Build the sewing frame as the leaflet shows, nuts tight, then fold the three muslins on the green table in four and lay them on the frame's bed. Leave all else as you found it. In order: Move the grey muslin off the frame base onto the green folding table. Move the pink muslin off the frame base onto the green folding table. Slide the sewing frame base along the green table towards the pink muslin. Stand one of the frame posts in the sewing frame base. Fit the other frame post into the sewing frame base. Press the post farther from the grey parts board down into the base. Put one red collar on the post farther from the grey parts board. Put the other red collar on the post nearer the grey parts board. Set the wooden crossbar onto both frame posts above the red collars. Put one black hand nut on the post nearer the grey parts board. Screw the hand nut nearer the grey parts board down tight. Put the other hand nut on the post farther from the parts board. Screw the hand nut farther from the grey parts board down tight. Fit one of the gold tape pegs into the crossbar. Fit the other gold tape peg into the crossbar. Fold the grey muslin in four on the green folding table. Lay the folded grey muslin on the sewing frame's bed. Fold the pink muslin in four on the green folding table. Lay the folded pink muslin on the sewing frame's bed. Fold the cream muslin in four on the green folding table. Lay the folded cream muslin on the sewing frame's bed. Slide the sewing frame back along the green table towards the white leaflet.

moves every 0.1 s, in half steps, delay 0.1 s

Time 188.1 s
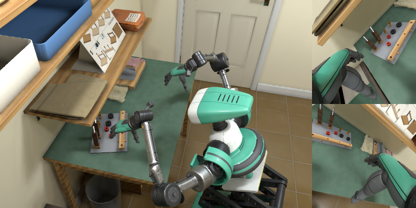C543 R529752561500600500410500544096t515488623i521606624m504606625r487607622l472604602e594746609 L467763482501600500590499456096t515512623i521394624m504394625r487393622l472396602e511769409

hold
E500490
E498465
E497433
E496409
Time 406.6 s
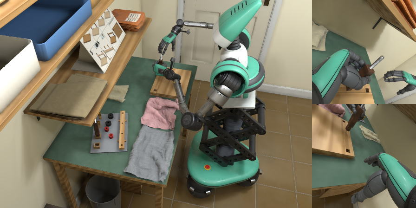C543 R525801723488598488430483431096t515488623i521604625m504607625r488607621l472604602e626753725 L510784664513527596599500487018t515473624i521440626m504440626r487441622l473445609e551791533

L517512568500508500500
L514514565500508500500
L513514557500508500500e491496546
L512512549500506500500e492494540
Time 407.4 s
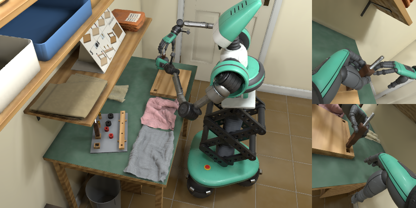C543 R525801723488598488430483431096t515488623i521604625m504607625r488607621l472604602e626753725 L516789687523526594597500477018t515473624i521440626m504440626r487441622l473445609e548791553

hold
L501500504
L500498500
Lt502465486r501508496
hold
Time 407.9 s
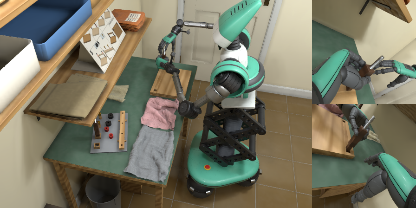C543 R525801723488598488430483431096t515488623i521604625m504607625r488607621l472604602e626754725 L516790689523526594597500476018t515473624i521440626m504440626r487441622l473445609e548791556

hold
hold
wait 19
Lr501506497
hold
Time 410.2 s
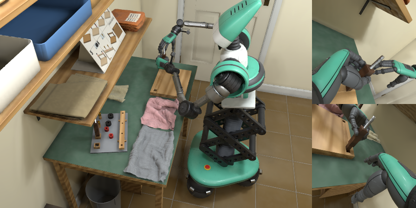C543 R525801723488598488430483431096t515488623i521604625m504607625r488607621l472604602e626754725 L516790689523526594597500476018t515473624i521440626m504440626r487441621l473445609e548791556

hold
hold
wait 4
L500500500500502502500
L498500502503502504500
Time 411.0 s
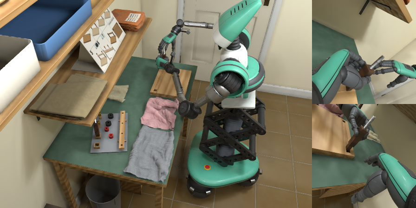C543 R525801723488598488430483431096t515488623i521604625m504607625r488607621l472604602e626754725 L516790689523526594597500476018t515473624i521440626m504440626r488441621l473445609e548791556

L498502502503502504500
L500502502505502503500
L500500502505504503500
L500500502
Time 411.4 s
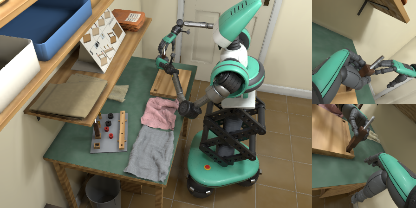C543 R525801723488598488430483431096t515488623i521604625m504607625r488607621l472604602e626754725 L516790689524524594597503474018t515473624i521440626m504440626r488441621l473445609e549791556

L498500502502502502500
hold
hold
hold
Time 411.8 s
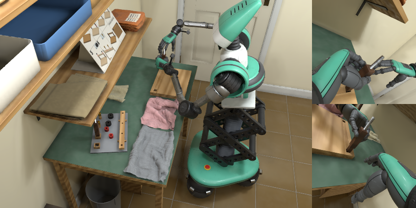C543 R525801723488598488430483431096t515488623i521604625m504607625r488607621l472604602e626754725 L516790690525523594596505473018t515473624i521440626m504440626r488441621l473445609e548791556

hold
Li499522491m501507497r501505498
hold
hold
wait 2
